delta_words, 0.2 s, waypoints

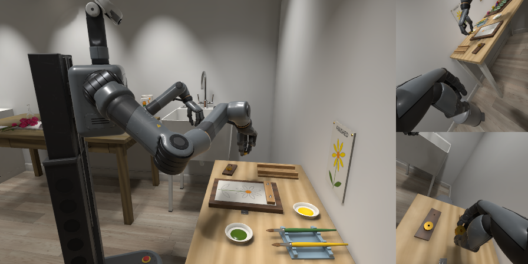R 192 366 960, -2 100 0, 57 1 82, 19, tips 17 29 123, 25 65 125, 6 64 124, -14 43 56. L -26 347 1388, 0 100 -1, -81 1 59, 14, tips 16 -31 124, 25 -62 125, 6 -62 125, -14 -62 121. Base. Camera 487, 0 28 96, 100 2 0

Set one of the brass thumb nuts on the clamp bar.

R right 36 down 7 near 67 ccw 17 close 14t502513496i499492498m500495498r500500500 L away 1 cw 1 open 1t500500500i500500500m500500500r500499500 B500500500
